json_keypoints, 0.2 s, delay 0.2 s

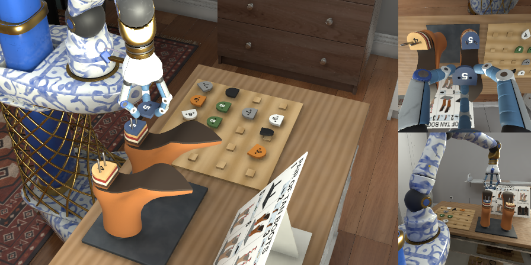R 416 -321 312, 1 1 -100, 56 83 1, 40, tips 0 -28 146, 24 14 146, -24 14 146. Base. Camera 882 -1193 1100, -27 70 -66, 94 35 -2
{"arm": {"points": [415.6, -321.5, 431.6, 399.9, -345.6, 311.3, 433.1, -296.0, 311.9], "thumb": [0.0, -27.6, 145.8], "index": [24.3, 14.0, 145.9], "middle": [-24.1, 13.7, 146.4]}, "base": [0.0, 0.0, 0.000]}

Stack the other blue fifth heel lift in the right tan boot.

{"arm": {"points": [370.0, -418.1, 407.8, 358.7, -437.5, 287.8, 383.0, -400.0, 287.8], "thumb": [0.0, -13.7, 140.6], "index": [5.9, 4.7, 137.2], "middle": [-4.7, 2.7, 137.3]}}
